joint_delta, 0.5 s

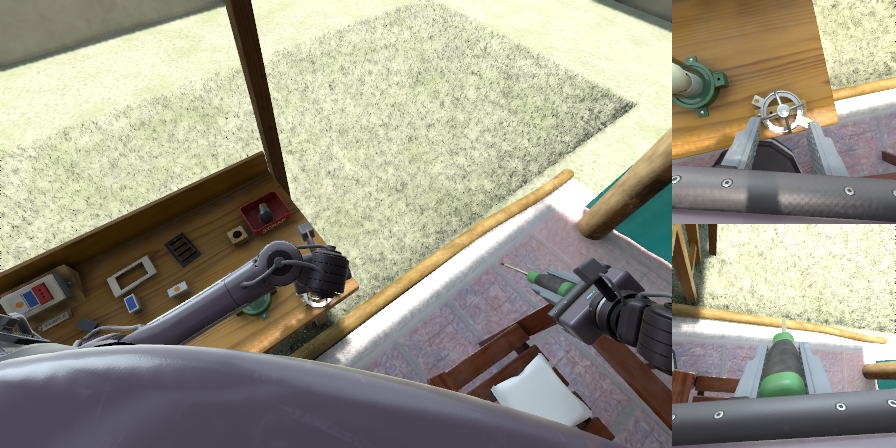R joints 93 107 -122 135 -26 -21 -141, 403 -316 312, 61 18 -77, 71 -55 44, 29. L joints 5 25 -41 110 -44 -90 -62, 391 110 174, 34 20 -92, 50 -87 0, 46. Torso joints 923. Base. Head 11 57. Camera 122 12 840, 53 11 -84, 20 -98 0

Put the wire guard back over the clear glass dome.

R500502500500501501499471 L577552405427536597537485 B500500500
